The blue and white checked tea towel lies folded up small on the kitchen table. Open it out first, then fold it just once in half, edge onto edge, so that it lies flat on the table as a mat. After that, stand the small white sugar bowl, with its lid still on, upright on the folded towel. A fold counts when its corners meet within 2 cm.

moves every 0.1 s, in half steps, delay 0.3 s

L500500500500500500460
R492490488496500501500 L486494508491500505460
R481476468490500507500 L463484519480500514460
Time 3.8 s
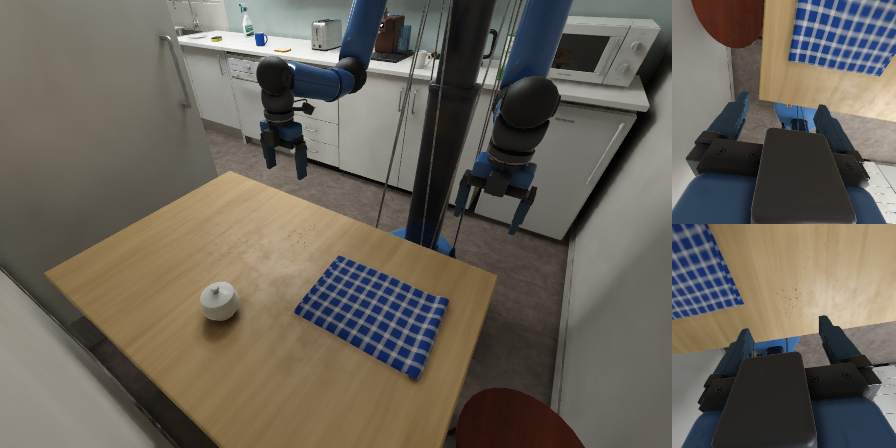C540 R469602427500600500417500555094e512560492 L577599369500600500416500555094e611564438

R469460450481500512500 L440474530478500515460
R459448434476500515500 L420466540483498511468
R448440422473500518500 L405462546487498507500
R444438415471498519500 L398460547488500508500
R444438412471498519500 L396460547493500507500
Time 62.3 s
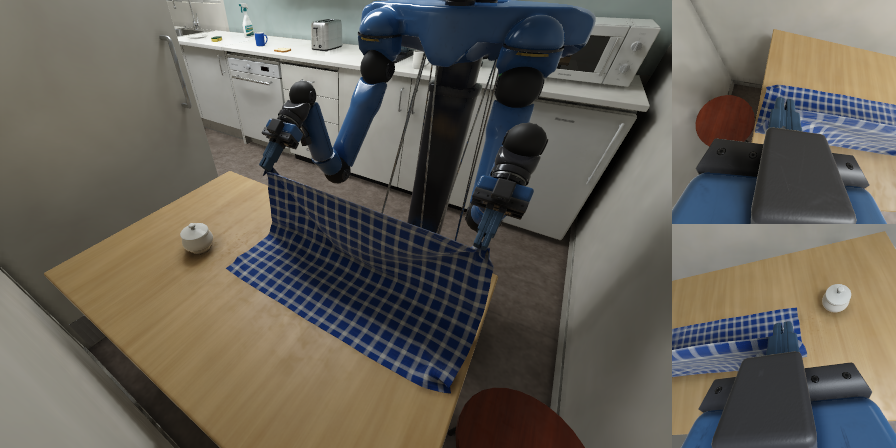C540 R454604434457561433416501555002e504641497 L572604356455560434417500556003e610641427

hold
L504502496
hold
hold
hold
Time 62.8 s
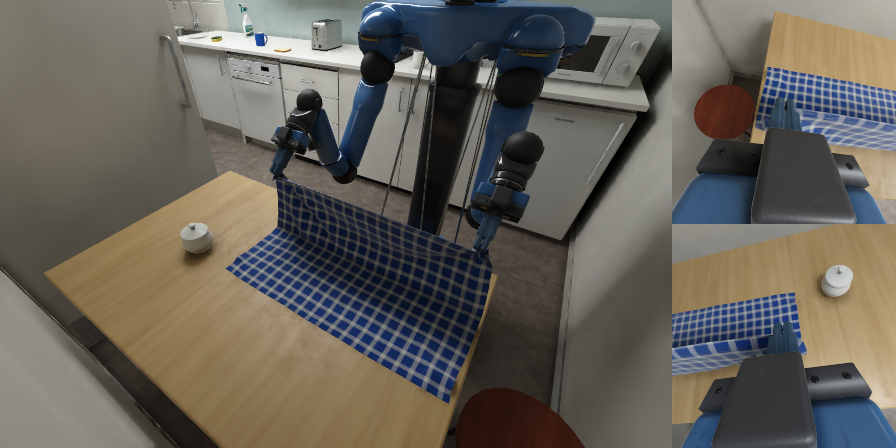C540 R458611440458563435416500554002e509645503 L575611362456562435417499556003e614645435

hold
hold
hold
hold
hold
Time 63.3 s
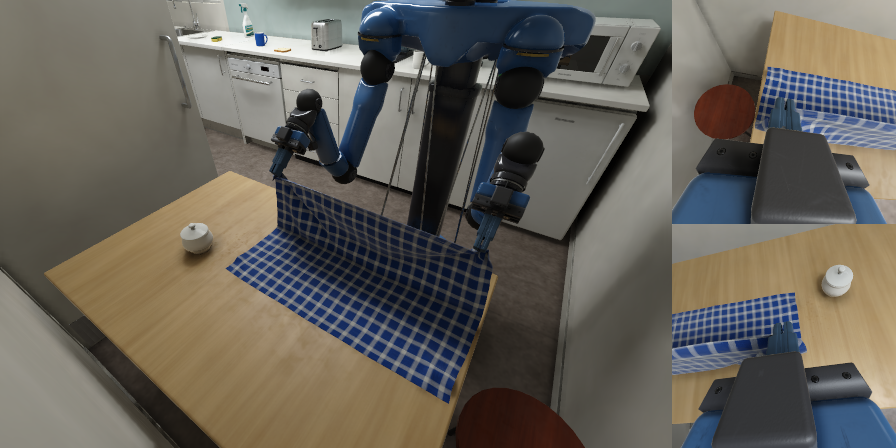C540 R458611440458563435416500554002e509645503 L575611362456562436417499556003e614645435

hold
hold
R485512484504502499500 L491512479504498496500
R471526464509502495500 L478526457507498493500
R458538444513502493500 L465538437510498490500
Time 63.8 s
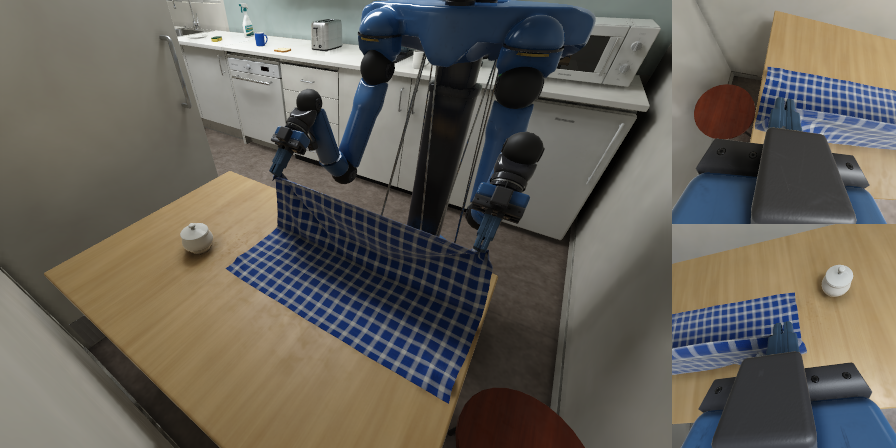C540 R458611440458563435416500554002e509645503 L575611362456562436417499556003e614645435

R449546429516502493500 L457546425513498490500
R445556422517500492500 L453554418514498489500
R444560421517500492500 L451560417516498488500
R447568424519502491500 L453568418516498488500
R448574428519502491500 L454574422516500488500
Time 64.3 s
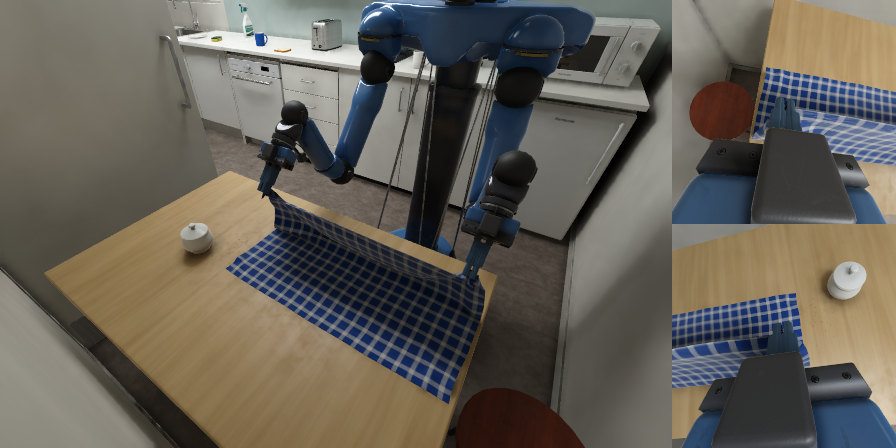C540 R449620426462571441416500555002e506642497 L566620348460571442417499556003e610642429

R454580434516502490500 L458582430516500488500
R458582441516500490500 L465582437516498488500
R463578450517500492500 L470578445513498488500
R469570458514500495500 L474570453512500489500
R474558467511502495500 L480558461509500492500
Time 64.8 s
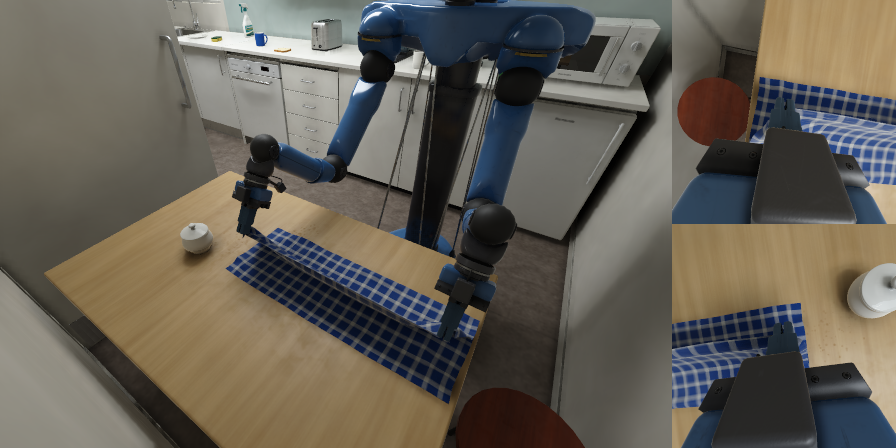C540 R436640406470583454417501555002e499633486 L553640328468583455417499556003e602633418

R479548473510502496500 L484546468507500493500
R488536478 L485538481
R498530483 L486530491
R506524486 L486522502
R512518489 L487518507
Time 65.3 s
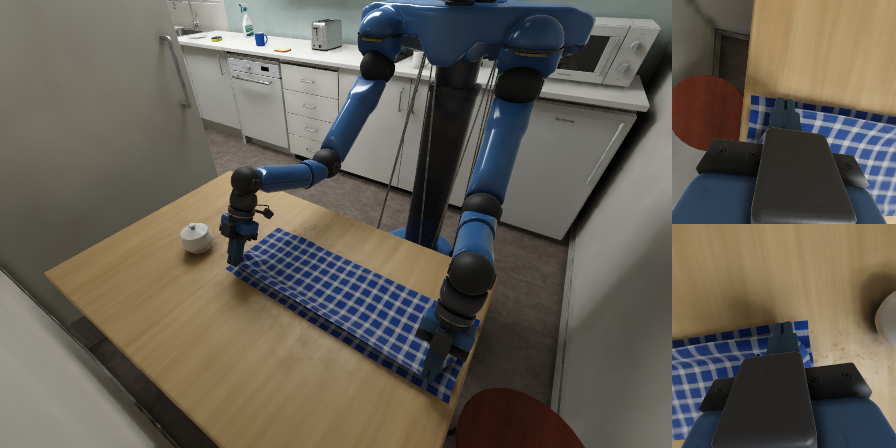C540 R430657395476590463417500555002e494623477 L546657317475590464417499556003e596622409

R506518497 L493520504
R497518503 L501518499
R496512504 L506510497
hold
hold
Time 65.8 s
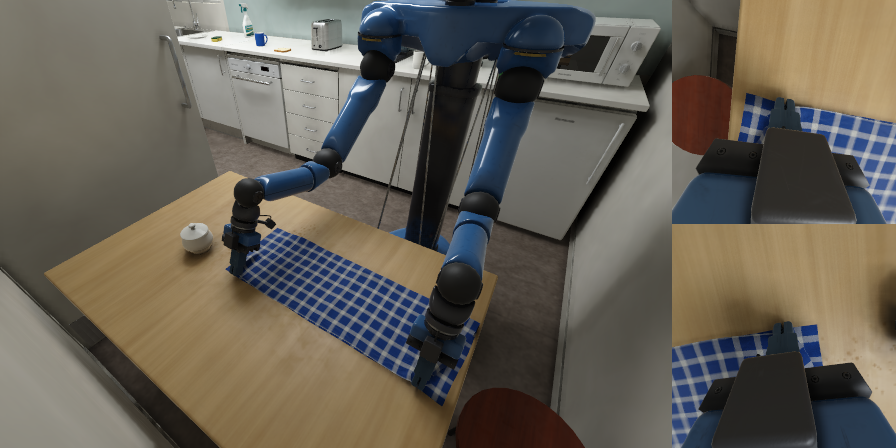C540 R431663392475590464417499555002e495622476 L543663317475590463417500555003e595621409

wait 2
R496502501501500499540 L504506499501500499540
R493504504501500499540 L509506495501500499540
R488504508500500500540 L514506492501500499540
R483502511500500500540 L517506489501500499540
R480504511500500500537 L520504486500500500540
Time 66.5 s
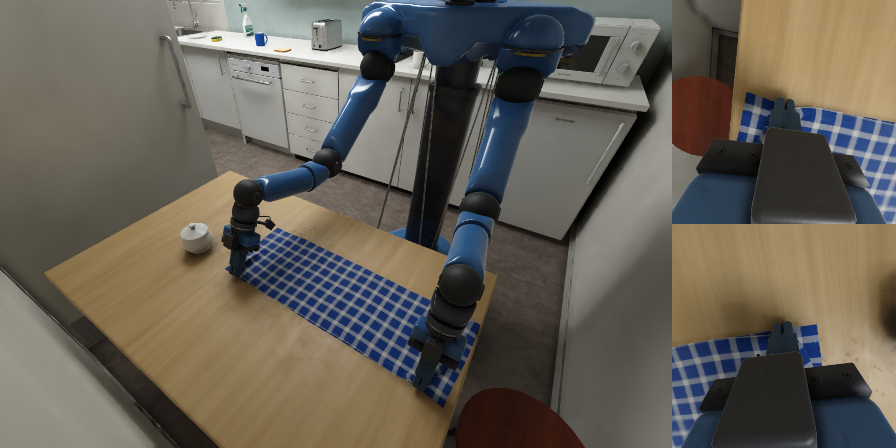C540 R430663393475590464417500556002e494622476 L544663317475589463417500555003e595621409

R480504511 L520504486500500500528
R483502511 L516504491
R487500510 L512502492
R493484504 L507486496
R496460501 L506462497
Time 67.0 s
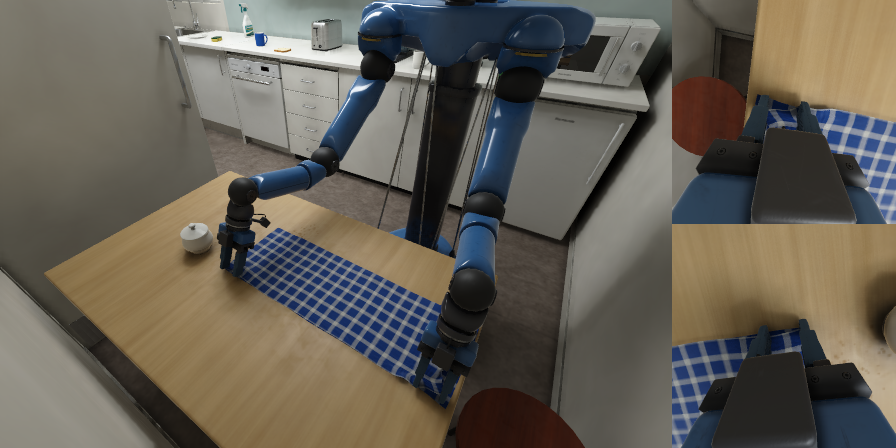C540 R426663396475590463417500556042e492622477 L548663314475589463417499555042e597621407

R499426499 L501430499
R501412501 L501414501
R501442501 L501440501
R500480500 L500480500
hold
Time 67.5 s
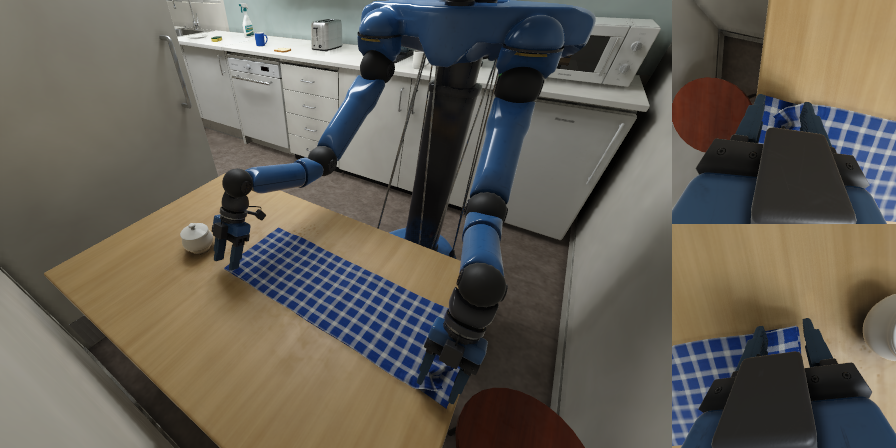C540 R424655397475590463417500556052e490620477 L550655313475590463417499555052e597619406

hold
L497510511503518494495
L494520522506536492500
L492526527506542492500
L491528528507544493500
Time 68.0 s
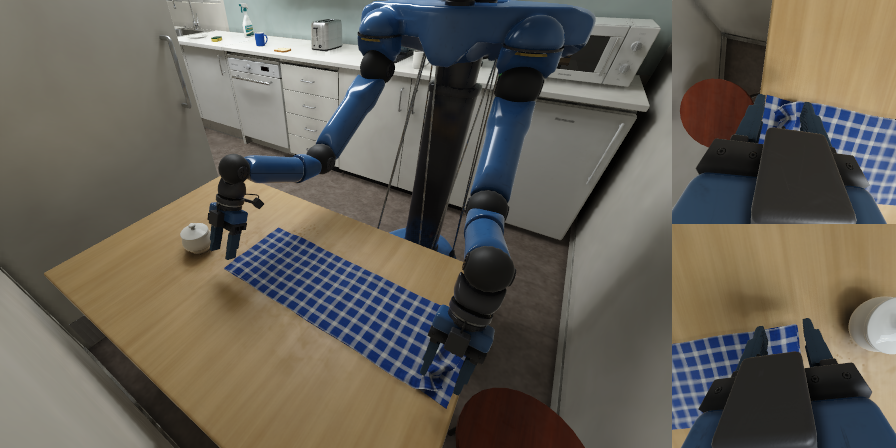C540 R424647397475590464417500556052e489618476 L550648313475590464417499555052e597617404

L491528528506544494500
L492524524506540497500
L497516517504524499500
hold
hold
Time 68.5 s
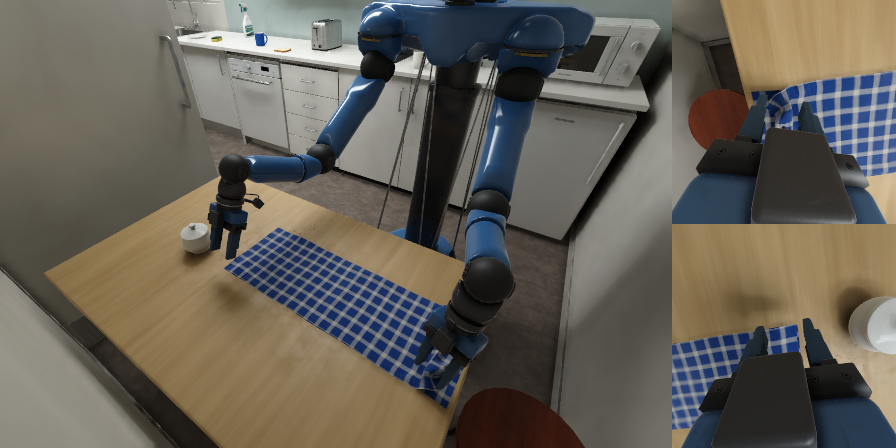C540 R424647397475590463417500556052e489618476 L548654320471593479444501583047e597616404

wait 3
L500498500
hold
L500498503
hold
hold
L500518500
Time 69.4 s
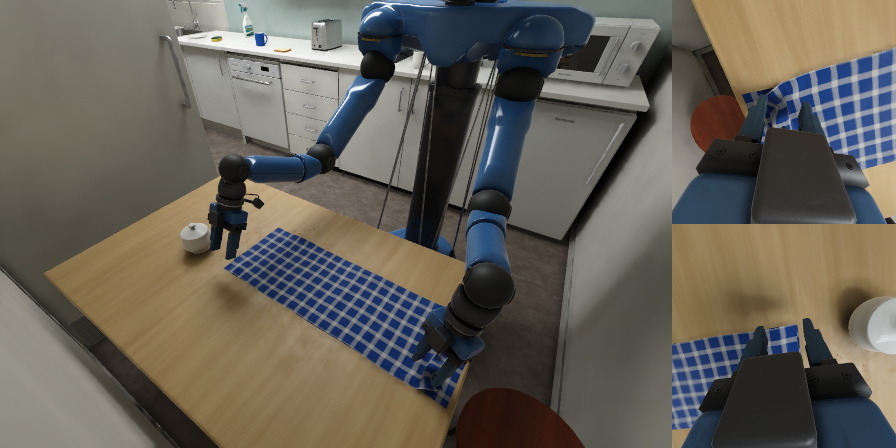C540 R424647397475590463417500556052e489618476 L547656322469594484453500588047e597616403

L499536501
L499536501
L500524500
L500512500
hold
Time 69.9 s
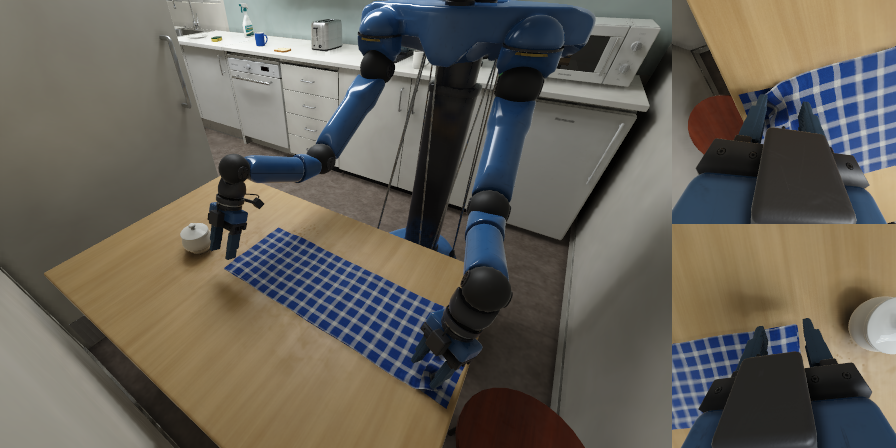C540 R424647397475590463417500556052e489618476 L547660322469594484453500588047e597617404

hold
hold
L503502494500504500533
L506502486500510500500
L506502483500512500500
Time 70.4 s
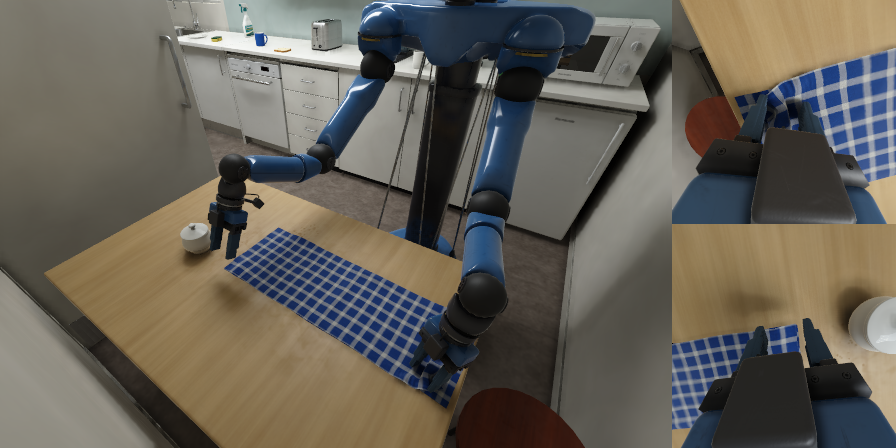C540 R424647397475590463417500556052e489618476 L547663322469594484453500588047e597617404

L505502485500510500500
L503502489
L502502493500502500500
hold
hold
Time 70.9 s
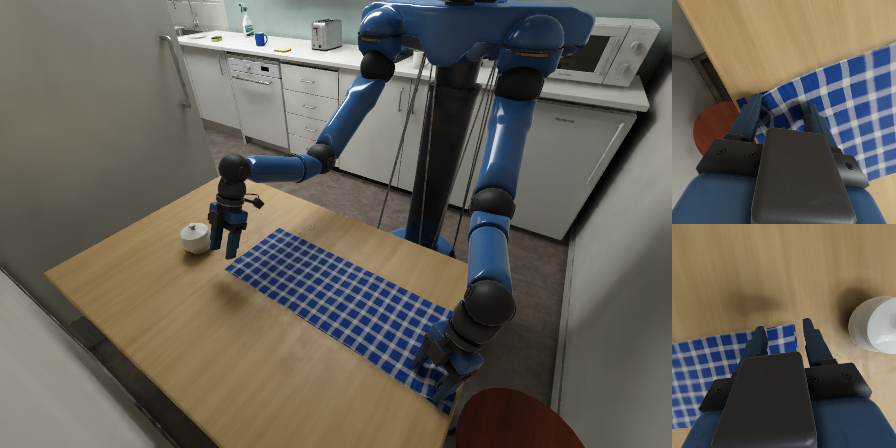C540 R424647397475590463417500556052e489618476 L548663319468594486459500591062e598613401

R514514500504500499500
R527530499507498496500
R535540499509498495500
R538540500509500495500
R537538501509500495500
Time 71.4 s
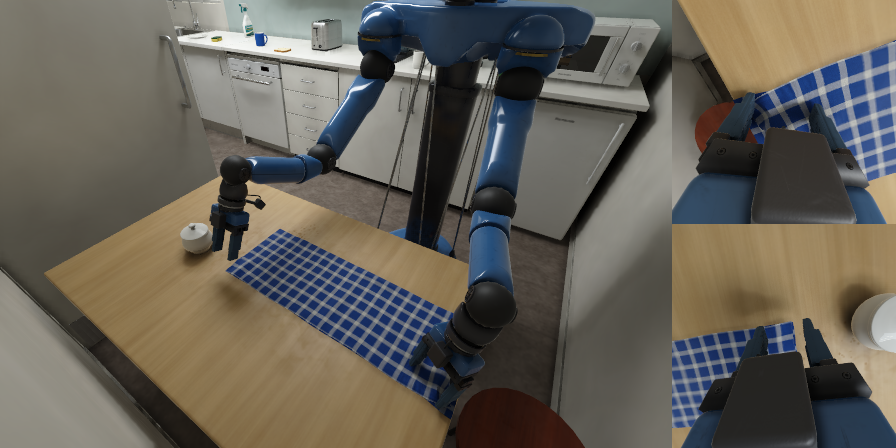C540 R426649397476591465417499555052e490618476 L548663318468594486460500592080e597612400

R531534501506500494500
R517530500503500497500
R506526500
R503520500
R500514500
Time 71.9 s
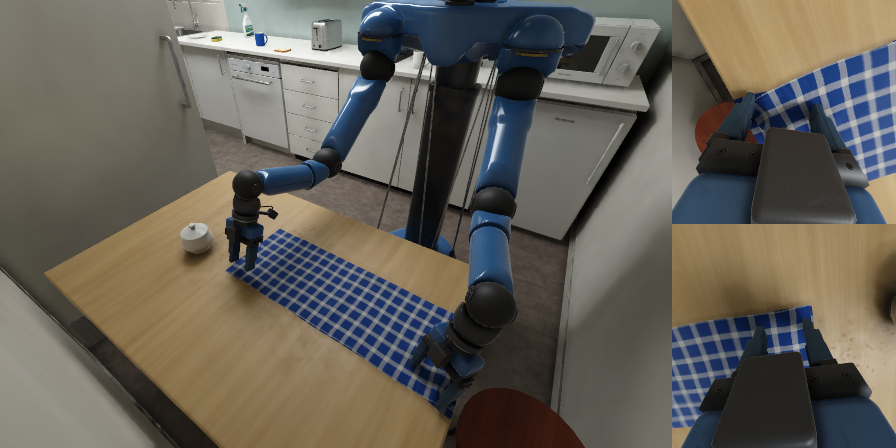C540 R435660397481594471416500555052e494622475 L548663318468594486460500592079e597612400

hold
R500502500
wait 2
R496502501 L497502497501506499515
R493502504 L493502496501510499500
R491502505 L489502497500512500500
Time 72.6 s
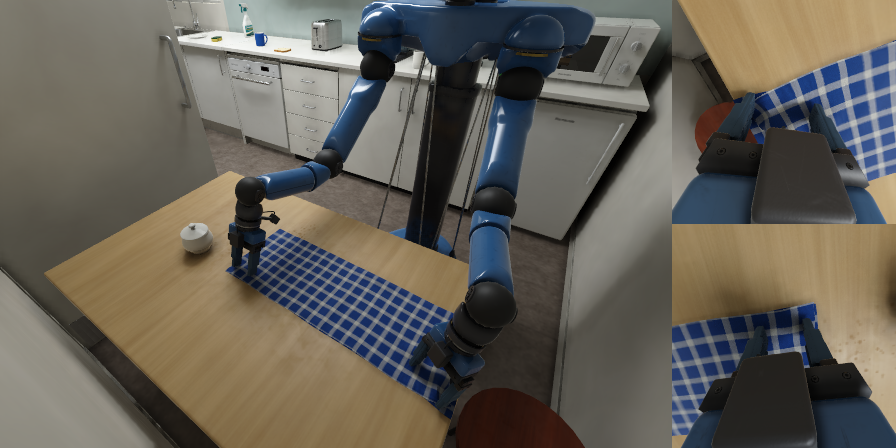C540 R436664397481594471416500555052e495623476 L548663318468594486460500592080e597612400

R490502507 L486502500500514500500
R488502508 L484502504501514501500
R489502505 L484502504501514501500
R491502503 L487502504500510500500
R494502503 L490502504500508500500
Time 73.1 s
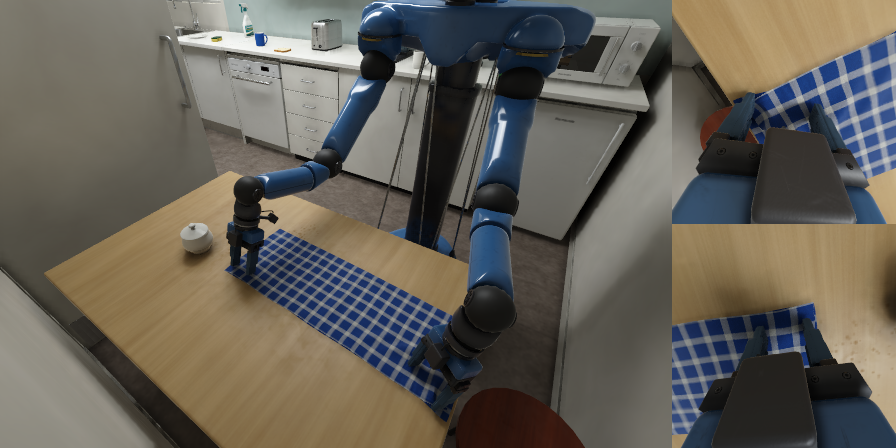C540 R434664398481594471416500555052e494623476 L546663318468594489469500595080e596608398

hold
R499502501 L497502500
hold
hold
hold
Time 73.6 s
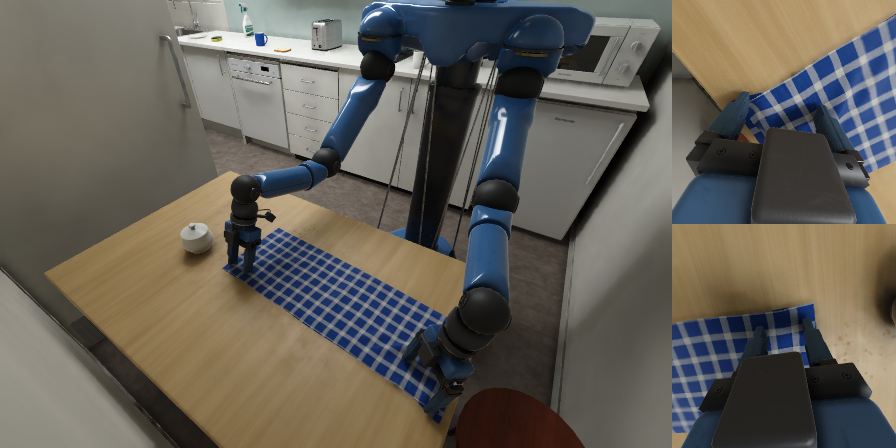C540 R432664399481594471416500555052e493623477 L543663319467594492477500597094e595605397

hold
R499486499500500500540 L500490500
R497470500500500500540 L500478500
R491454505500502500540 L504460499500494500500
R486444514501506499540 L509448497500486500500
R475432526501508499537 L519460493497468500500
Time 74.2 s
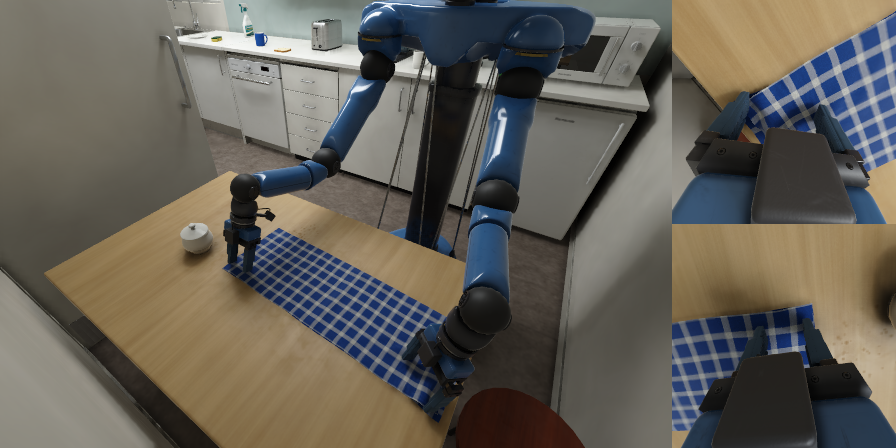C540 R432662399481594471416500555052e493622477 L543662319467594492477500597094e595605397

R465422539501512499500 L529480489494452500500
R456422553503516497500 L533492488494444503500
R446426562504518496500 L531494487494448506500
R435450565504520496500 L520496492497468503500
R425476560503522497500
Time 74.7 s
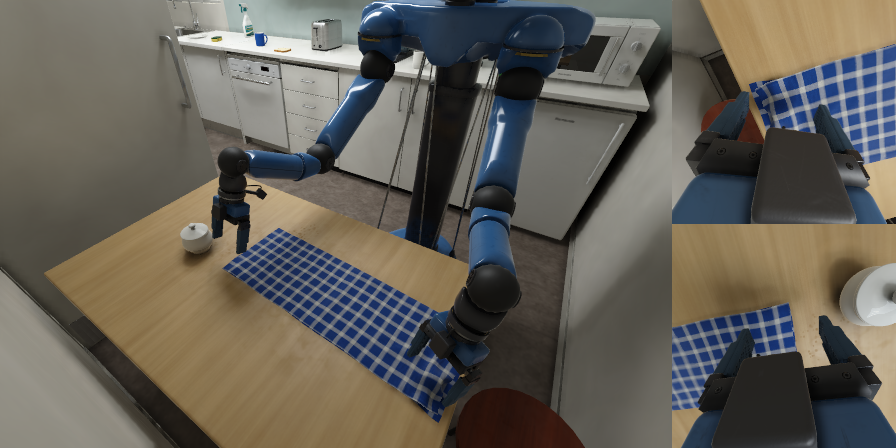C540 R425644406480594474421500561094e489618476 L548653317470593480451503587094e596611400

R427504548503522497500 L500500500499498499500
R433522534503518497500
R446526524503514500500
R457520519501510501500
R479512509500506500500
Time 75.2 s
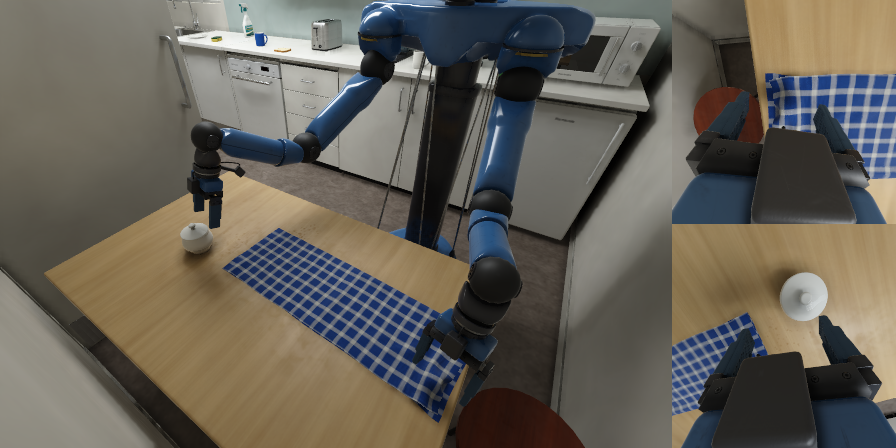C540 R407637422479596481434500576094e478610480 L551653315474592472434504575094e598616403

R493502504
hold
hold
R494526494 L504502507501490501460
R489552491 L507506516503480503460
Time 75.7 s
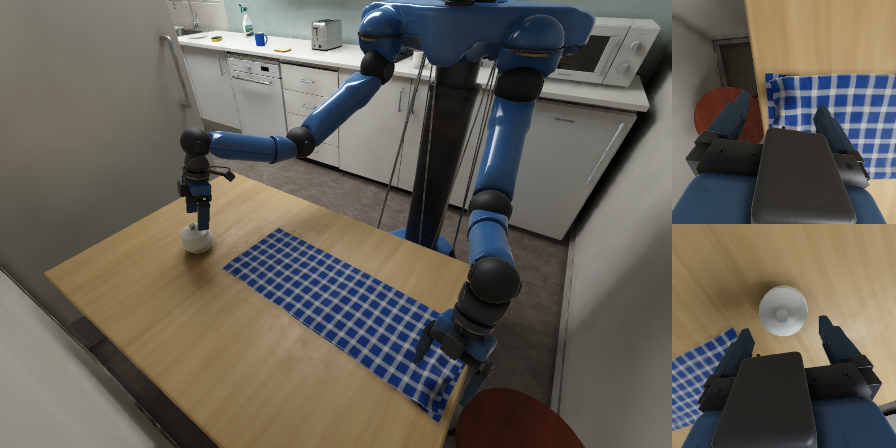C540 R399641425478596483440500580094e473606481 L551653315474592472434504575094e598616403

R486566488 L508510520503476503460
R486568488 L508510520504474502500
R488562490 L508508517501476501500
R489550491 L505506514501480501460
R493528496 L504502510501488501460
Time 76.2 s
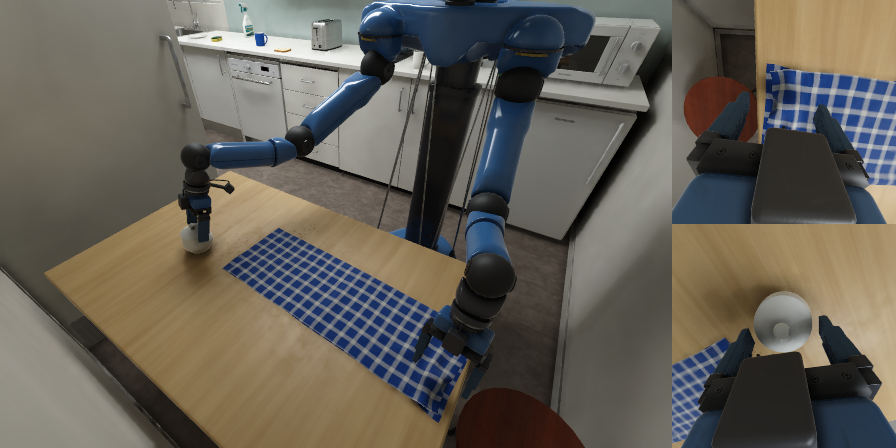C540 R397652423478596484439500580094e473605481 L553654318476592470424501565086e598620406

L503500503500496500460
L501500499500500500460
L500498500500502500460
hold
hold
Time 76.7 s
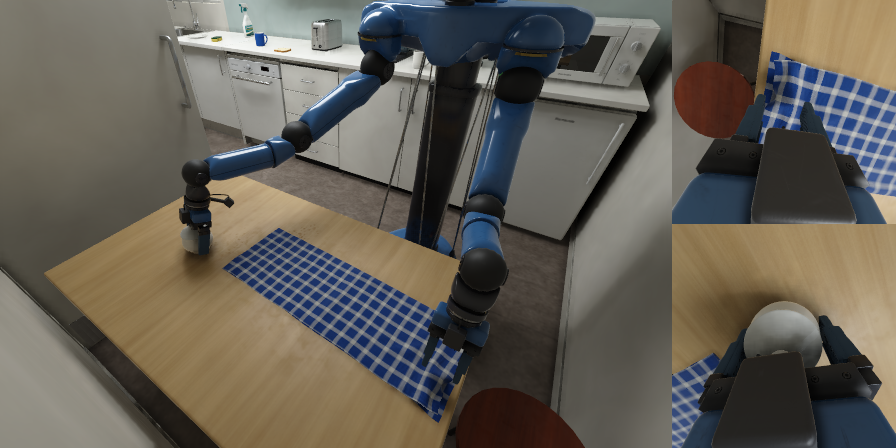C540 R395661421478596483439500580094e471601480 L554655321479593468416500555044e598624409

hold
hold
hold
R501500501500500500460 L500518500
R501498501500500500460 L500534500
R500498500500500500460 L497534494
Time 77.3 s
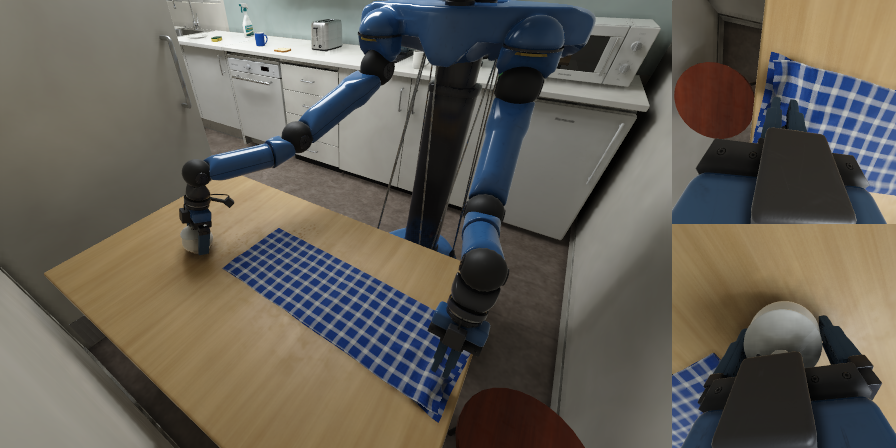C540 R395661421478596483439500580094e471601480 L554655321479593469417500555012e598623409

L493526487
R500498500500500500460 L488514478
R500498500500500500490 L484504471
R500498500500500500490 L481500468
R500496500500500500490 L480498467
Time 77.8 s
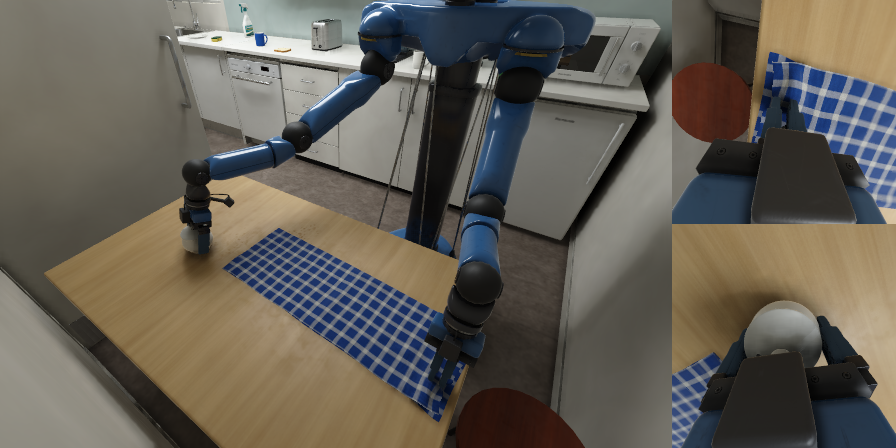C540 R395661422478596483439500580089e471601480 L553663319479593469417500555012e598623409

R500490500 L481498468
R500484500 L482494470
R504476499 L489480480
R509472497500498500500 L495464491
R517470495500496500500 L501452501
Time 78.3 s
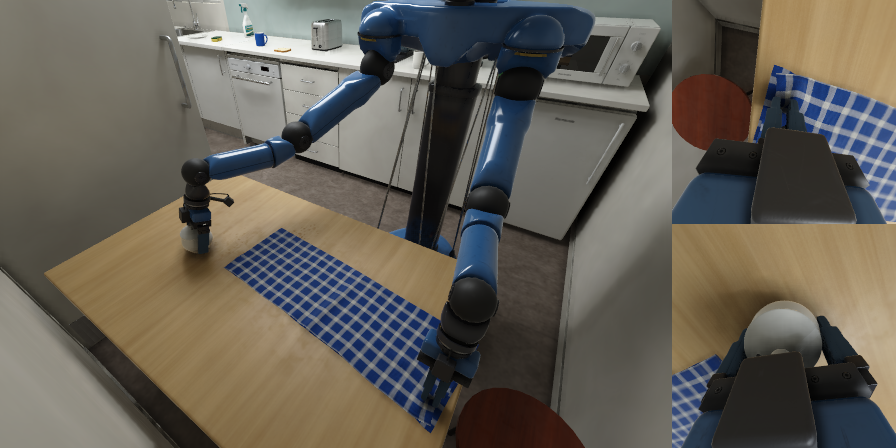C540 R395660421478596483439500580089e471601480 L548663311479593469417500555012e594612402

R523472492500496500500 L504444504
R516482493 L504464504
L501488501
R500498500
hold
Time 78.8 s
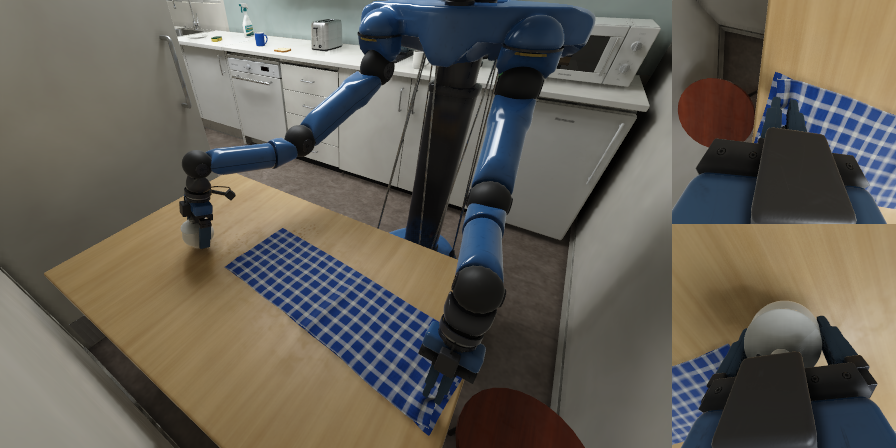C540 R398654420479596483438500578089e473604480 L547652308479592468417500555012e593607399

R506498500 L501496501
R529496489500494500500 L510484507
R556494475500488500500 L519472515
R586494463500484500500 L529462522
R606496455500482500500 L537456528499500501500
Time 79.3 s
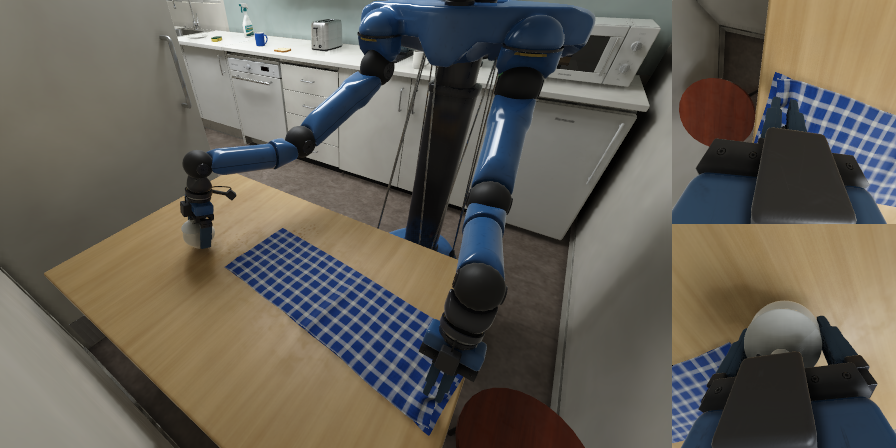C540 R399654420479596483437500578089e474605480 L547651309479593469417500555012e593607399

R616496448501480499500 L549454534494500506500
R620496446501478499500 L558454541491500505500
R623496447500476500500 L562456545490500507500
R620496446500476500500 L564460547488500508500
R620496446501478499500 L564462547487500510500
